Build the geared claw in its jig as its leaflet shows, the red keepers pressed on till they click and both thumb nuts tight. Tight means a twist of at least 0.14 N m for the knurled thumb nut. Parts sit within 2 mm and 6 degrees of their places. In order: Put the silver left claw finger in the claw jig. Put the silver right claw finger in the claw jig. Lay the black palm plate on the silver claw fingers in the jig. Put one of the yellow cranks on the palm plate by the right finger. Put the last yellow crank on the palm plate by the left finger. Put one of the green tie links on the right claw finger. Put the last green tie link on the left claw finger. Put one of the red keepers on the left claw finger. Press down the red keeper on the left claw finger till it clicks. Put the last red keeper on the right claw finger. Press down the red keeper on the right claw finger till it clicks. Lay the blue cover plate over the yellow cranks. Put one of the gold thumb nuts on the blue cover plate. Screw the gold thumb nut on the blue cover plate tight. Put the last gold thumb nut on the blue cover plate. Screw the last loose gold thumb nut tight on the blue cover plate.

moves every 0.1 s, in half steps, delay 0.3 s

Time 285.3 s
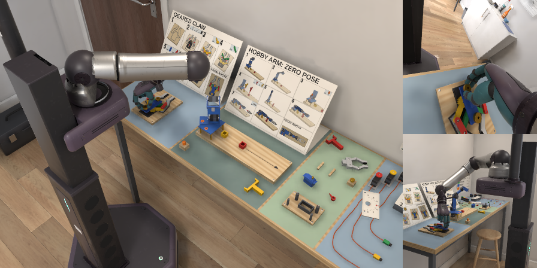C546 R432798584501600500400501508014t514532624i523562625m506561625r490541558l479541552e491699519

R493500497501580504500t503512497i499495499r500501499l500500499e448352681
R496498499502576501500e431382689
R498498499502588500500e413420691
R500498500501606498500e415466665
R502498500499624496500t505513496i500497499r500501500
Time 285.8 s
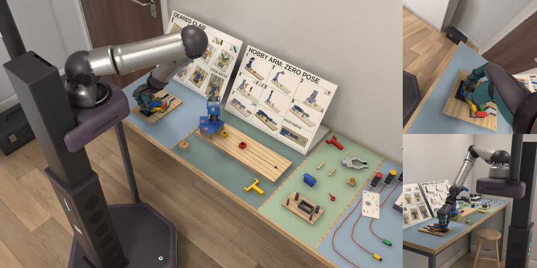C546 R432799584499600499435500576014t514532624i523561625m506561625r490542557l478542551e488676528

R502500500499632496500
R503502497497636497500
R501502496497638497500e482576554
R499502496497638497500
R499500496497638497500
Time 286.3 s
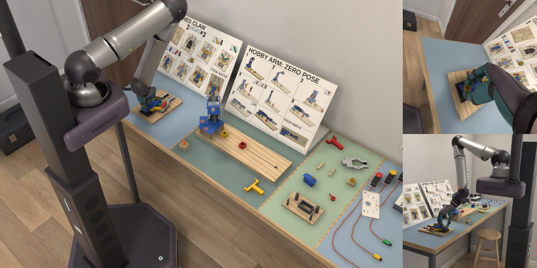C546 R432798585498600501507499600014t515532624i524561625m506560625r490543556l478542551e473668559

R499500496500638498500e496584519
R498500499500640498500
R498500499500640500500e509582494
R498498499498640500500
R500498498498638500500e516574474
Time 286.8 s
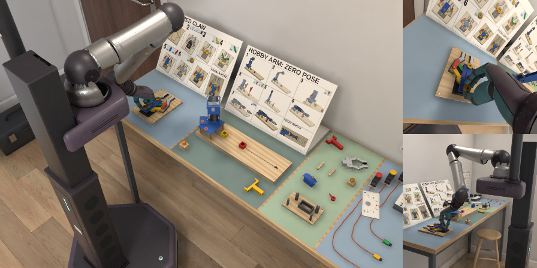C546 R432798584499600501588500547014t515531624i524561625m506560625r490543556l478542551e470684567

R500500498498638500500
R500500498498638500500
R500500500500638500500e525560449
R500500500500640500500
R500500498500640500500
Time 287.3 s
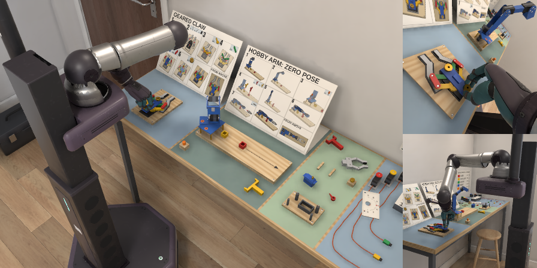C546 R432799584500600501586500449014t515532624i524562625m506560625r490543556l478542551e473700564

R501498498500640502500e533548414
R501498498500638502500
R501498498500610502500
R500500498500568502500
R500500498
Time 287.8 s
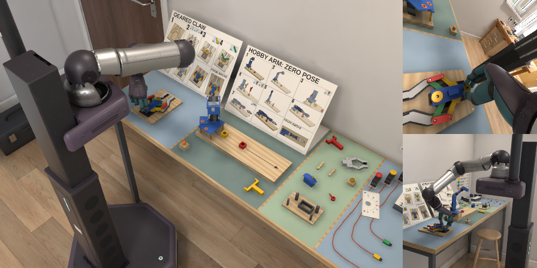C546 R432799585501600500502500400014t516532624i524562625m506560625r490543556l478542551e479711551

hold
hold
Rt502509498i499496499m500497499
Rt501503500i500499500m500499500
Rt500499500i500501500m500501500
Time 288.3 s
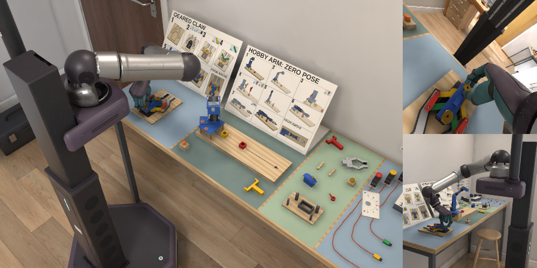C546 R432799585500600500453500411014t516532624i524562625m506560625r490543556l478542551e483715540

Rt500497500i500504500m500504500
Rt500497500
hold
Rt501498500
Rt501498500
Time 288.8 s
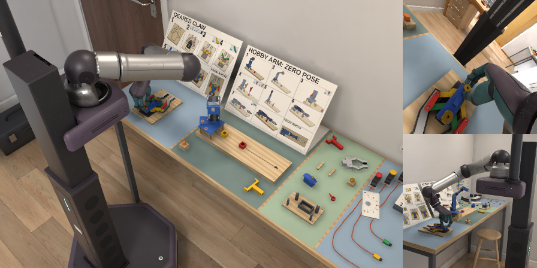C546 R432799585500600500454500411018t515530625i524563625m506562625r490543556l478542551e483715540

R500498498t501497500i500499500
R500496498
R500494498
R500488498t501498500
R500486498500488500500e499496506
R500488498500446500500m500501500r500499501l500500501e489488540
R498492499500400498500t499501500i500501500r500498503l500499504e476474575
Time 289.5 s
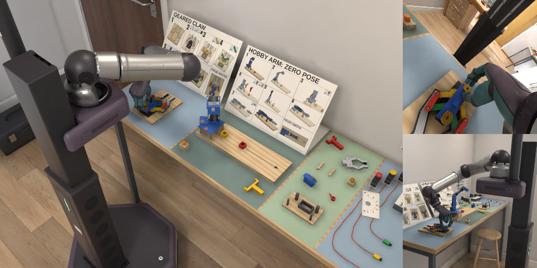C546 R432798584500600501454500411022t516528624i524565625m506565625r490543556l478542551e483715540

R498496499500368498500m500501500r500499503l500499503e468460594
R498496499500356498500m500501500r500498506l501498505
R500498498500354498500r500499505l500500503
R500498498500352498500r500500504l500500503e470444566
R500498498500354498500r500500502l500500502
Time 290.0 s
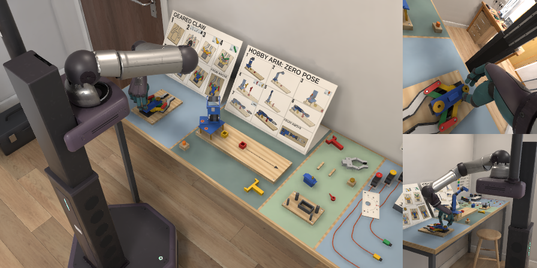C546 R432796584500600501497501400024t516527624i524566625m506565625r490542559l478541554e480711549

R499498496500354500500r500500502
R499498496500354500500e480428536
R499498496500354500500r500500502l501500501
R499498496500354498500e489422513
R500498498500354498500
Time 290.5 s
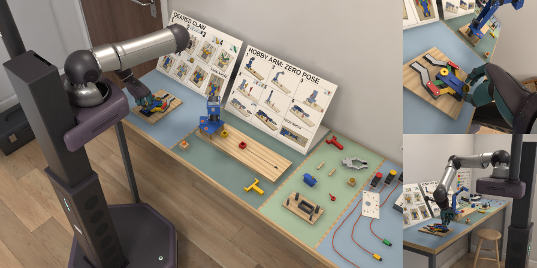C546 R432796585500600501587500451024t515527624i524566625m506566625r490540564l478540558e473699563

R500498498502354500500l500499501e501414485
R500498498502354500500
R499498496500354500500e512414456
R499498496500354500500
R499498496500356502500
